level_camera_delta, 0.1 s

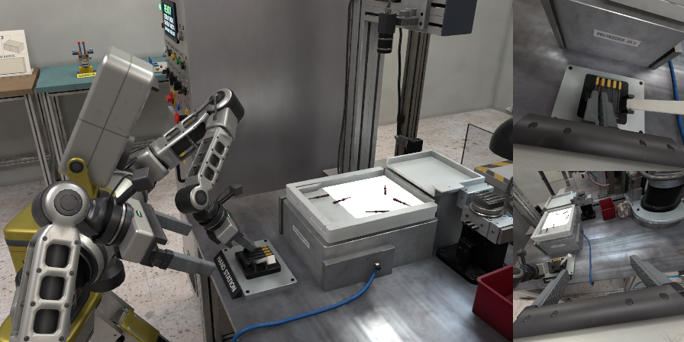R -109 408 591, 76 56 33, 40 0 -92, 110. L -33 655 952, 61 76 21, 33 0 -94, 4. Base. Camera 701, -1 43 90, 100 2 0

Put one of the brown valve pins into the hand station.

L500500500500500500518 B500500500
